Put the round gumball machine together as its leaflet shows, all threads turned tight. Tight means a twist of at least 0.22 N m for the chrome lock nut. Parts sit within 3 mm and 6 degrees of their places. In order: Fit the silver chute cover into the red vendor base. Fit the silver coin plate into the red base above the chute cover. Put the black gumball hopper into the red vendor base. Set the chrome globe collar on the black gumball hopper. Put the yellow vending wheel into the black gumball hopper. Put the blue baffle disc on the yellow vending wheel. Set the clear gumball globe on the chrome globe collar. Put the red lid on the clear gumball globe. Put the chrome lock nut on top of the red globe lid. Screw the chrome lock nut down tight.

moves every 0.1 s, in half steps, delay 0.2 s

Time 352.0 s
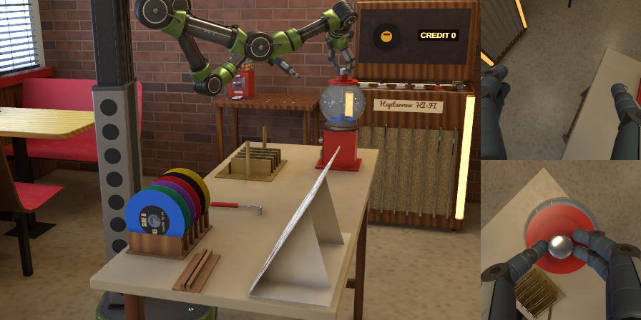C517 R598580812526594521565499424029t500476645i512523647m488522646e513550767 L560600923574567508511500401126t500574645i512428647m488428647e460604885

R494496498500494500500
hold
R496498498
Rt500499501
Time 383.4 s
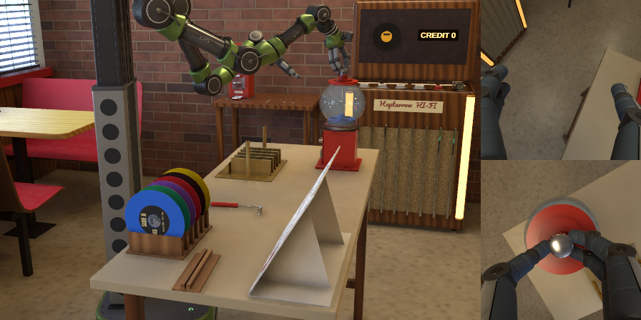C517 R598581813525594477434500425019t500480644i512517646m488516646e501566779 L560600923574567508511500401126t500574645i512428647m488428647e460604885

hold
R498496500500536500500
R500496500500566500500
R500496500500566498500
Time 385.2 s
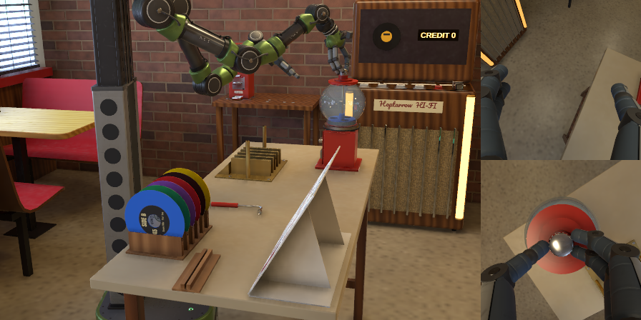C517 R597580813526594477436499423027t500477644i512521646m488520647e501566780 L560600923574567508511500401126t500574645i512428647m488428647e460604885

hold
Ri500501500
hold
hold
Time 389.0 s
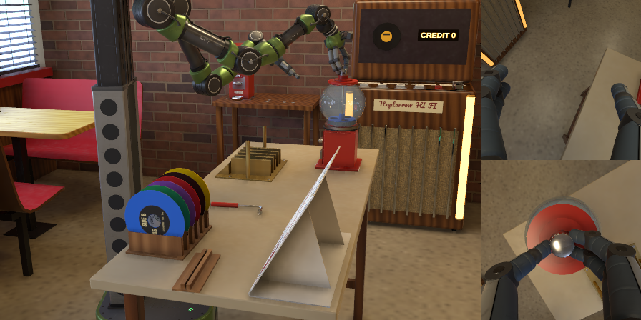C517 R598581813526594478435500424018t500482644i512518647m488516646e501566780 L560600923574567508511500401126t500574645i512428647m488428647e460604885

R498492498500542498500
hold
hold
hold
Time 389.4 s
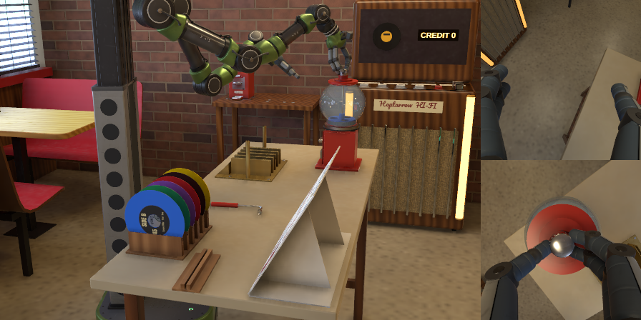C517 R598581813522594474425499434018t500482644i512518647m488517646e501564782 L560600923574567508511500401126t500574645i512428647m488428647e460604885

hold
R496492496502504498500
hold
Rt500523489i500478490
Rt500518492i500483493m500483493
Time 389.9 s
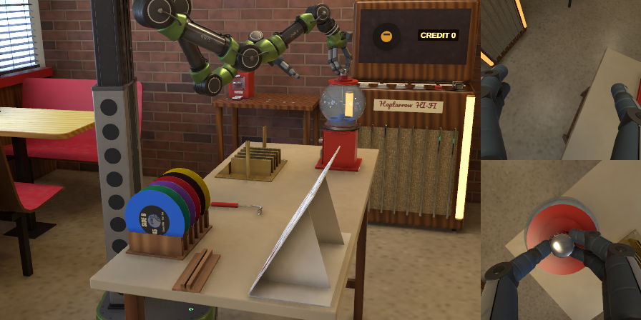C517 R598581813520594473422499438018t500482644i512518647m488517647e501563782 L560600923574567508511500401126t500574645i512428647m488428647e460604885

Rt500506498i500494498m500494498
Rt500499500i500501500m500501500
Rt500498500i500502500m500502500
Rt500498500i500503500m500503500
Rt500497500i500504500m500504500
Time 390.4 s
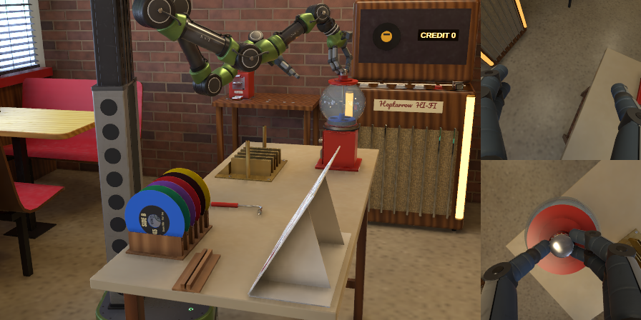C517 R598580813521594473421500439022t500480645i512519647m488518647e501563782 L560600923574567508511500401126t500574645i512428647m488428647e460604885

Rt500492500i500509500m500510500
Rt500491501i500507500m500508500
Rt500495501
hold
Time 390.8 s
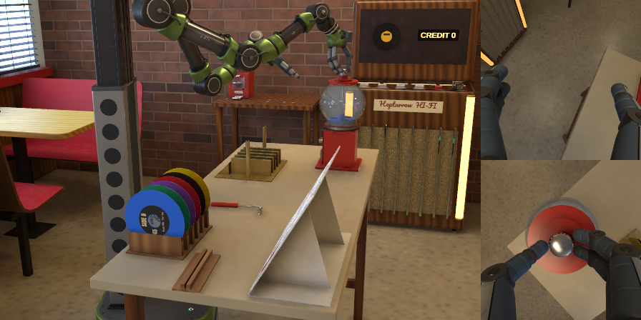C517 R598580813521594473421500439034t500474645i512525647m488525647e501563782 L560600923574567508511500401126t500574645i512428647m488428647e460604885

hold
R496496498
R496494498
R494484502
R492470507
R487450511
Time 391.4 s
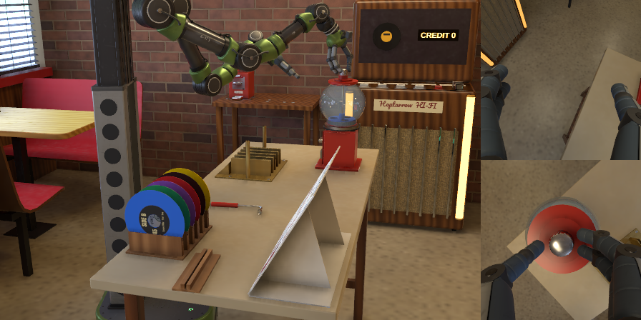C517 R598580813521594473421500439040t500471646i512528647m488528647e501563783 L560600923574567508511500401126t500574645i512428647m488428647e460604885

R483436515
R481432515
R483436515
R487456511
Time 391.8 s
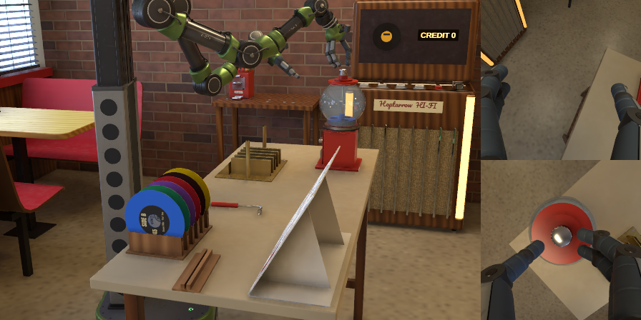C517 R596573815521594473421500439040t500471646i512528647m488528647e502561784 L560600923574567508511500401126t500574645i512428647m488428647e460604885

hold
hold
hold
R498498496
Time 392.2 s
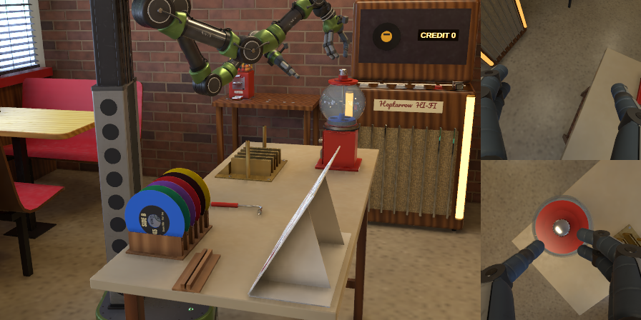C517 R595566817521594473421500439040t500471646i512528647m488528647e502557786 L560600923574567508511500401126t500574645i512428647m488428647e460604885

hold
hold
hold
R498500498
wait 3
R484500479500494498500t500497500i500504500m500503500
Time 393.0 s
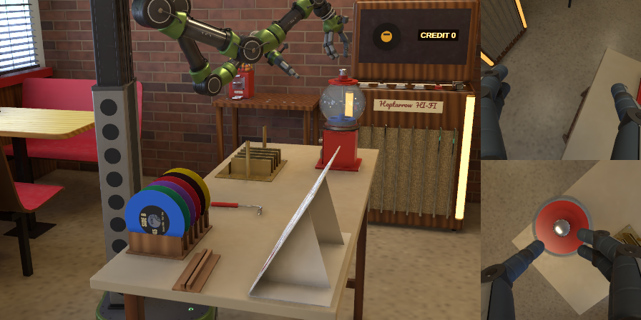C517 R595566817521594473421500439040t500471646i512528647m488528647e502557786 L560600923574567508511500401126t500574645i512428647m488428647e460604885

R471500460498486494500t500488500i500512500m500512500
R457504437497480492500t500480500i500520500m500520500
R448504424495476490500t500475500i500525500m500526500
R442508416495474488500t500480499i500521499m500520499
R439510414495472488500t500488499
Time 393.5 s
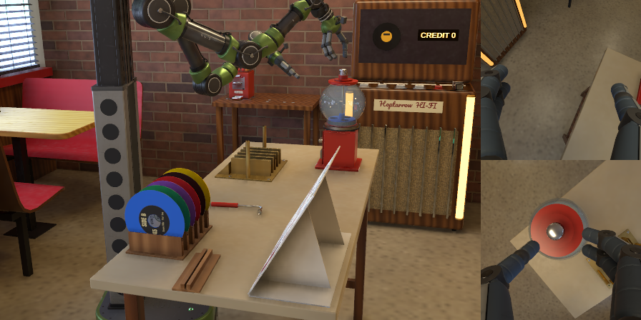C517 R592567813524593474424502435060t500461646i512537647m488538647e501563783 L560600923574567508511500401126t500574645i512428647m488428647e460604885

R440514416495472488500m500505499
R440518416495474488500i500502500
R442524416493476488500
R442528416493478488500
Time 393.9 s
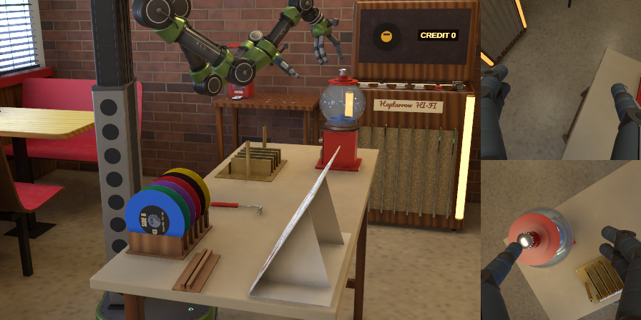C517 R584568800534591476435505425099t500442645i512557647m488557646e495577775 L560600923574567508511500401126t500574645i512428647m488428647e460604885

R442532418493480488500
R442534420493480488500
R444536420493480488500
R444538420493482488500
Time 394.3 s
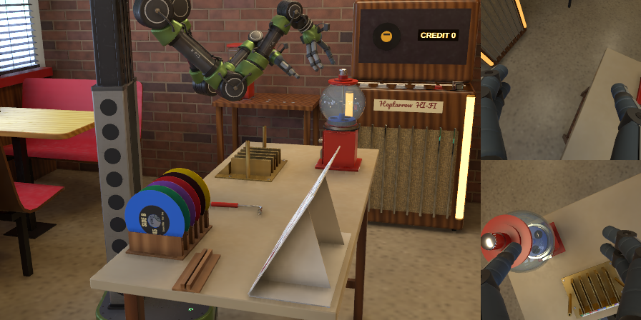C517 R576572788543587478445506417100t500441645i512558647m488557646e487588766 L560600923574567508511500401126t500574645i512428647m488428647e460604885

R446538418493482490500
R446540418493482490500
R448540418493480490500
R448540418493480490500
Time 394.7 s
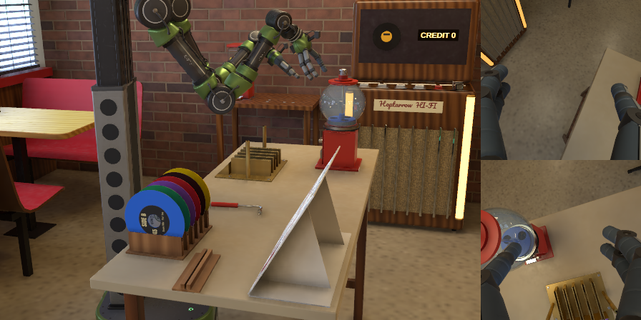C517 R568578776551584480454506411100t500441645i512558647m488557646e477598758 L560600923574567508511500401126t500574645i512428647m488428647e460603885

R448538418493480488500
R448538420495480490500
R450534427495480490500
R459528439497482492500
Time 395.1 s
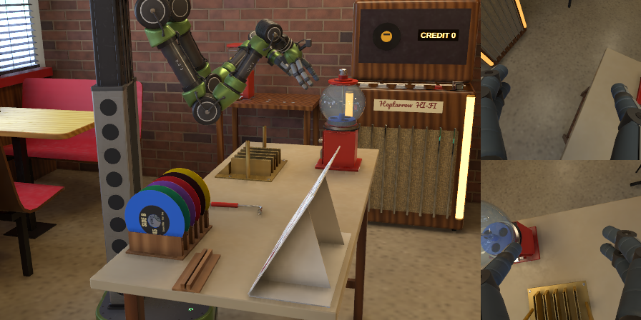C517 R561584763557580483465505407100t500441645i512558647m488557646e465605750 L560600923574567508511500401126t500574645i512428647m488428647e460603885

R471518458
hold
hold
hold
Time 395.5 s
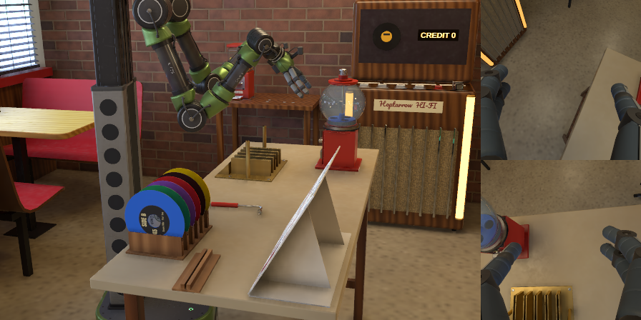C517 R554589753563577487474505404100t500441645i512558647m488557646e455609745 L560600923574567508511500401126t500574645i512428647m488428647e460603885

hold
hold
hold
hold
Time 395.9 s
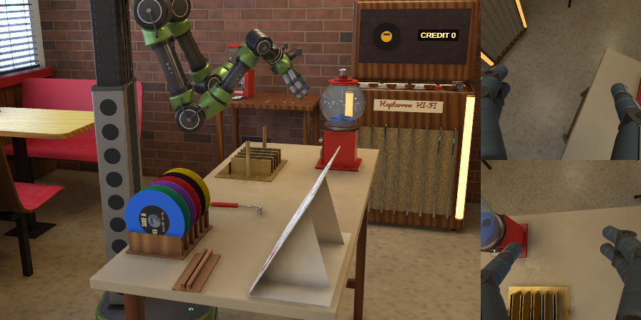C517 R554590752563577488475505403100t500441645i512558647m488557646e454610744 L560600923574567508511500401126t500574645i512428647m488428647e461603885

hold
hold
hold
hold
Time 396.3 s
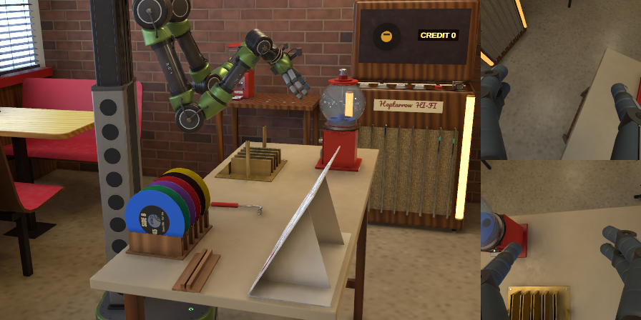C517 R554589752563577488475505403100t500441645i512558647m488557646e454610744 L560600923574567508511500401126t500574645i512428647m488428647e461603885

hold
hold
hold
hold
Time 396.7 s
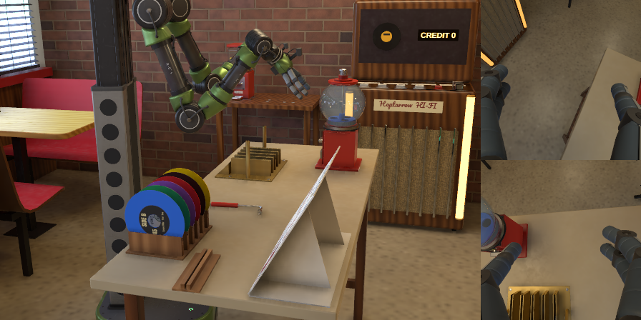C517 R554589752563577488475505403100t500441645i512558647m488557646e454610744 L560600923574567508511500401126t500574645i512428647m488428647e461603885

done
